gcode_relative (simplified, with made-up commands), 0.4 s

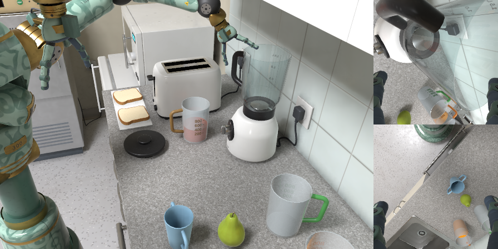R 303 6 479, 0 0 -100, 0 100 0, 83, tips 0 -50 96, 0 49 97. L 431 533 344, 54 20 -82, 80 18 57, 83, tips 0 54 95, 0 -49 97. Camera 722 -347 720, -39 73 -56, 88 47 0

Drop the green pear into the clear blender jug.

T2 G91 G1 X-6.4 Y-23.0 Z17.0 A7.4 B-3.1 C-14.4 S83.2
T2 M100 (thumb) 0.0 -0.9 -0.2
